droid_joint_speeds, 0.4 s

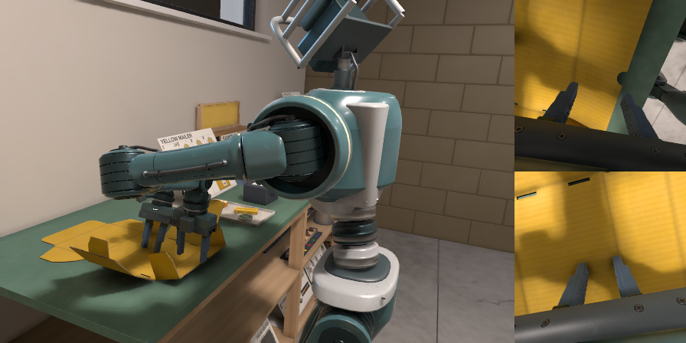R joints 58 13 -68 59 75 -69 -52, 550 -15 18, 2 40 -92, 100 -2 1, 36. L joints 78 20 -104 105 70 -76 -2, 379 31 51, 7 1 -100, -100 2 -7, 62. Torso joints 449. Base. Camera -160 870 526, 38 -89 -24, -91 -40 5

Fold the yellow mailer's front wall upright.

[0.00, 0.00, 0.00, 0.00, 0.00, 0.00, 0.00, 0.67, -0.08, -0.04, -0.11, -0.09, -0.10, 0.12, 0.02, 0.43, -0.001, 0.000, 0.000, 0.000]
